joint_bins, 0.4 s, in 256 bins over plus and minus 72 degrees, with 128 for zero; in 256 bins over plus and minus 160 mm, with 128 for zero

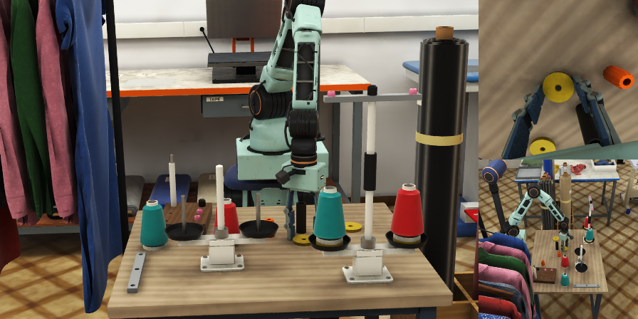R joints -25 31 -21 118 20 34 20, 452 52 23, 0 0 -100, -49 -87 0, 56. Torso joints 229. Base. Camera 2078 -131 656, -97 2 -26, 2 100 -2

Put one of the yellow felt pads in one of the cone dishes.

127 126 127 128 127 130 129 94 128 128 128 128
